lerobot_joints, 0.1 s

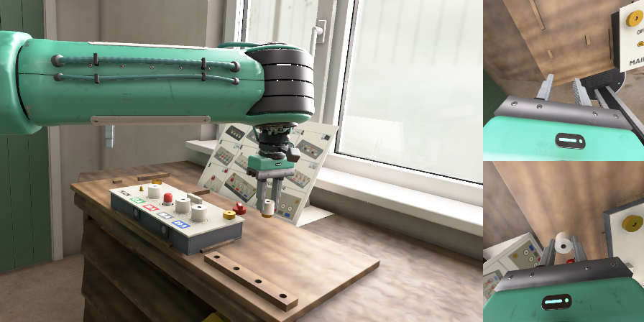R joints 95 33 -106 76 -83 78 -38, 702 -223 856, 0 0 -100, -98 18 0, 32. L joints 103 55 -102 114 -83 86 -152, 526 262 937, -1 0 -100, -50 -87 0, 40. Torso joints 557. Base. Camera 40 -778 1145, 69 69 -21, 71 -70 8
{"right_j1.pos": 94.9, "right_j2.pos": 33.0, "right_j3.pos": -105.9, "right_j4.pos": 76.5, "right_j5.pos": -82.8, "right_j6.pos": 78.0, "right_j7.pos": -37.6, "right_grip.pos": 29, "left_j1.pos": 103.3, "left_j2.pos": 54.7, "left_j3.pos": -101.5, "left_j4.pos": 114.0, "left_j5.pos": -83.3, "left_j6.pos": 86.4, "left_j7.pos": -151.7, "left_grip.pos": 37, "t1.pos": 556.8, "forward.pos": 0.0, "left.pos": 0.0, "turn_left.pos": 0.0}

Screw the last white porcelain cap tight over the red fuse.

{"right_j1.pos": 99.2, "right_j2.pos": 33.8, "right_j3.pos": -105.8, "right_j4.pos": 83.2, "right_j5.pos": -81.1, "right_j6.pos": 80.4, "right_j7.pos": -46.7, "right_grip.pos": 0, "left_j1.pos": 103.3, "left_j2.pos": 54.7, "left_j3.pos": -101.6, "left_j4.pos": 114.0, "left_j5.pos": -83.3, "left_j6.pos": 86.4, "left_j7.pos": -151.7, "left_grip.pos": 37, "t1.pos": 557.0, "forward.pos": 0.0, "left.pos": 0.0, "turn_left.pos": 0.0}
